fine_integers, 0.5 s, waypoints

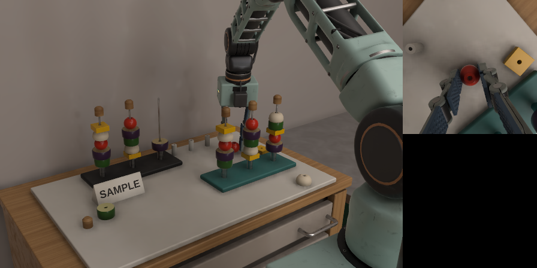R 646 -196 44, 10 -5 -99, -44 -90 0, 29. Base. Camera -242 476 517, 78 -50 -37, -54 -84 0
64585,-19571,4358,30294,-7080,1686,2858,0,0,0

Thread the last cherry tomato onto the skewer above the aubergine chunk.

65995,-14592,12671,30761,-5096,1774,2829,10,0,0
